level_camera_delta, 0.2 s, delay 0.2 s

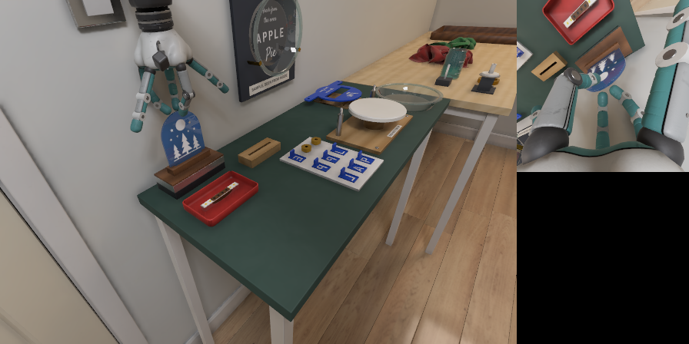R -185 209 549, -1 100 3, -78 -3 63, 22, tips 0 -19 146, 112 -36 130, 12 16 147, -11 15 147, -111 -36 131. Camera 398, -3 57 82, 100 5 0

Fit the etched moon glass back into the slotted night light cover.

R542459466500500500501t500500500i501500499m500499500r500500500l498500498
